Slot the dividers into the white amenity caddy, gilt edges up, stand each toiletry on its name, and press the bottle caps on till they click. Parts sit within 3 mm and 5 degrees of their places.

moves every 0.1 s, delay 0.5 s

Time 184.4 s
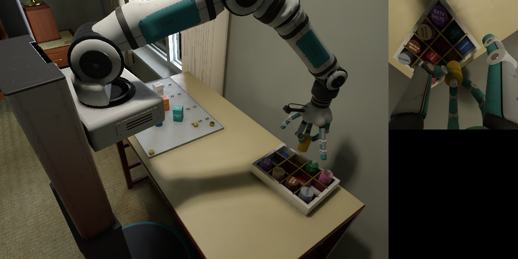C540 R601657429499600501586500550032t500476646i589471645m514520646r486519646l400468640e523531412

hold
hold
hold
R498498501
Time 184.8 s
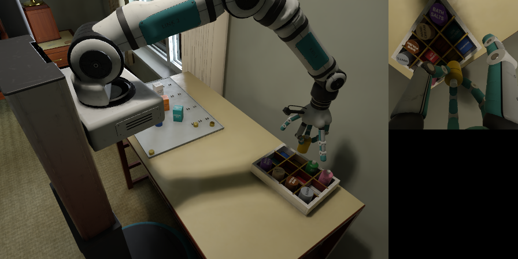C540 R601659429500600501586500550032t500476646i589471645m514520646r486519646l400468640e523532412

hold
R498499501
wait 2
R497510498
R496523497
R497531498
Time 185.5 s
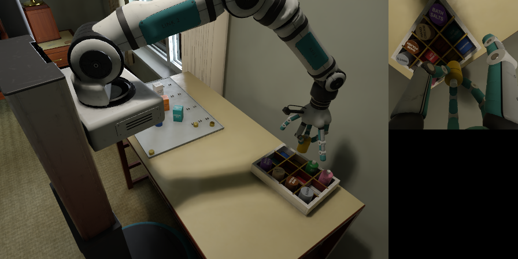C540 R601659430500600501586500550032t500476646i589471645m514520646r486519646l400468640e523532413

R499531499
R499528500
R499522500
R499515500
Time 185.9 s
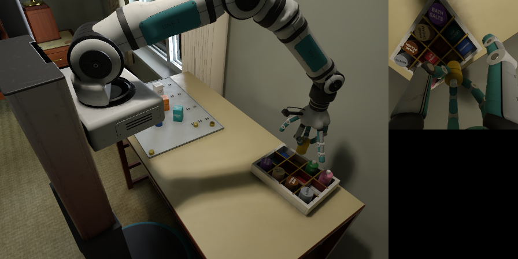C540 R600664429500600500586500550032t500476646i589471645m514520646r486519646l400468640e524535413

R499508500
R499503500
hold
hold
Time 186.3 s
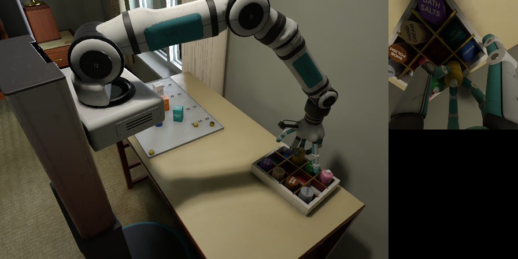C540 R600675429499600500586500550032t500476646i589471645m514520646r486519646l400468640e526543413

hold
R499500499
R500501498
R500502499
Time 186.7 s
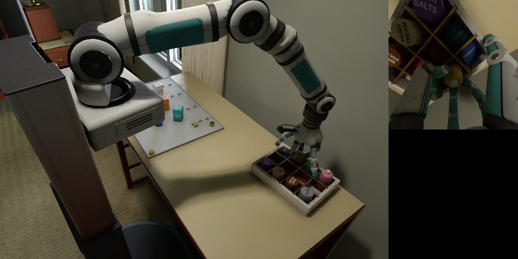C540 R600679429500600500587500550032t500476646i589471645m514520646r486519646l400468640e527547413

hold
R499500500
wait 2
Rt500509496m496493497r504494497
Rt500499500m500499500r500499500
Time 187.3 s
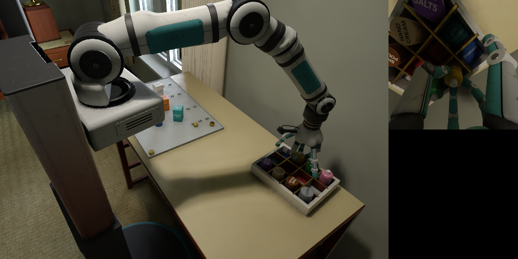C540 R601680429500600501587500550032t500476646i589471645m514520646r486519646l400468640e527548413

Rm500501500r500501500
Rm500501500r500501500
Rt500500499m500501500r499501500
R499498499t500499500i502499499m501501500r499501500l499500499
R499491499t500495500i503499499m503504500r497504500l498499499
R498483500t500491501i513496493m506507500r495507500l494498496
R492473503t500492500i516495491r495507500l493497494
R483468507i515495490m503504500l495498496
R467472516499502500500i511496491l496499497
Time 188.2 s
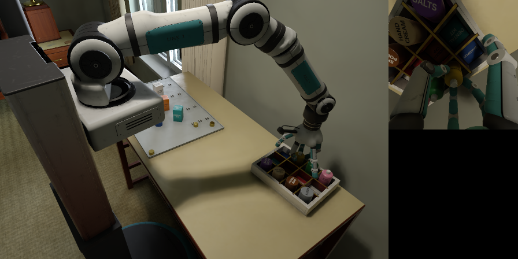C540 R601680429500600501586500550036t500474646i589471645m515522647r485521646l400468640e527548413

R450481523499503500500t500499500i505498496l490497491
R442489527500503500500i503499497l492497493
R441494526500504501500i504499497l493498494
R441498526500505501500i504499496l496499496
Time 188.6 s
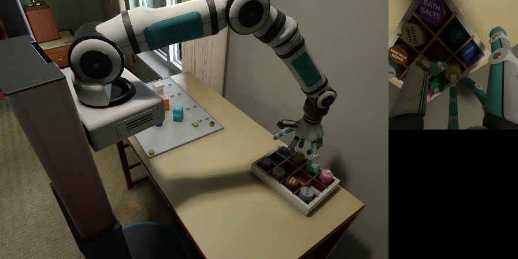C540 R597670430500600501587499550053t500465646i606466636m521528647r480528646l397466638e525537414

R442499526500505501500l497499497
R442500527501505501500
R442500527501505500500l496499496
R441501526500505500500l497499497
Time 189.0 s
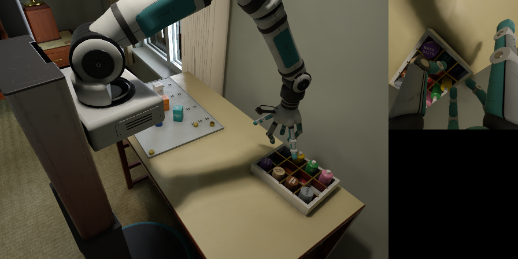C540 R578665439501600500589499546054t500465646i609465633m521529647r480529646l391464633e518524419

R442500526500505501500
R442500526501505501500
R442501526501505501500
R442501526500505501500
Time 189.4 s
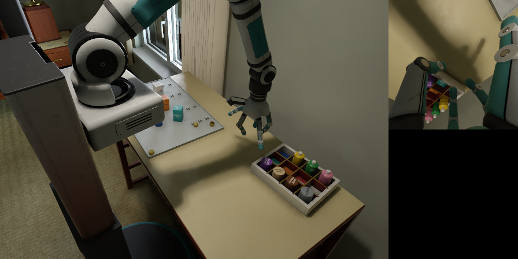C540 R552665451500600500592500539055t500465646i612464630m521529647r480529646l389464631e509514427

R442500526500506501500
R442500526501505500500
R443500526501505500500
R442500525501505501500
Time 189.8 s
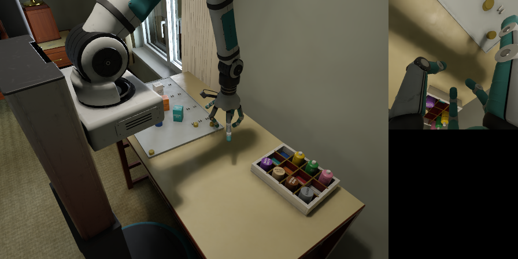C540 R527666463500600500595500532055t500465646i612464629m521529647r480529646l389464631e498509437

R442501525501505501500
R443501526500504501500
R443501526500504501500
R445502525501504501500
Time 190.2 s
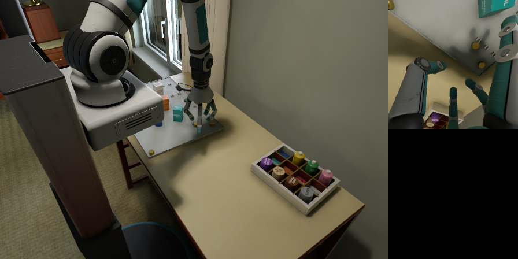C540 R501666474501600500597499524055t500465646i612464629m521529647r480529646l389464631e485506448

R449503523501503501500
R461504518
R474505512
R487506506
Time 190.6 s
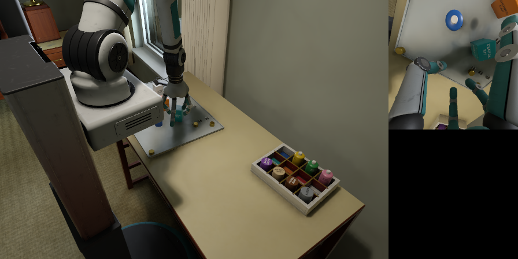C540 R476667486500600500598500517055t500465646i612464629m521529647r480529646l389464631e468506458

R496506501
R500504500500500500500
hold
R500500499
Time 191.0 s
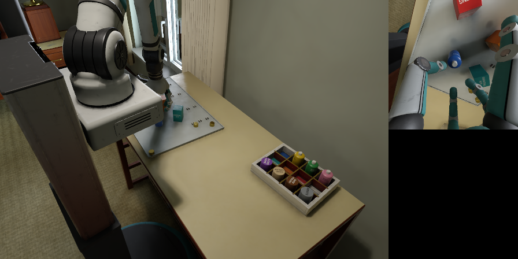C540 R456669495500600500599500514055t500465646i612464629m521529647r480529646l389464631e452509465

hold
hold
hold
hold
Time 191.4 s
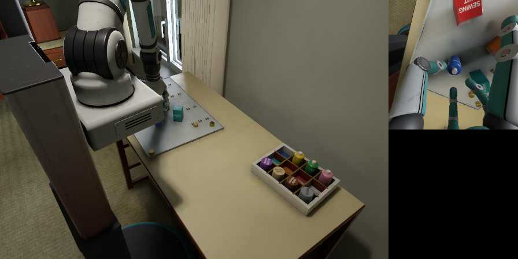C540 R455671496500600500599500514055t500465646i612464629m521529647r480529646l389464631e451510466

R500499498
R501499497
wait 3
R500510500t500503500m498497500r502497500l498499498
R500520502500501500500t500507500m496494500r504494500
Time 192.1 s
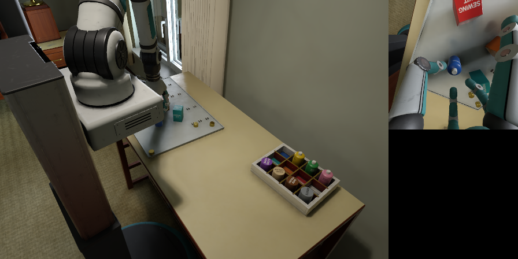C540 R455671496500600500599500514055t500465646i612464629m521529647r480529646l389464631e451511466

R500521501t500510500m494492500r505492500
R500517500501500500500t500511500m493491500r506491500l499500499
R500512498t500503499m498497499r502498499
R500507498t500507497i497501503m496494497r505494497l502501502
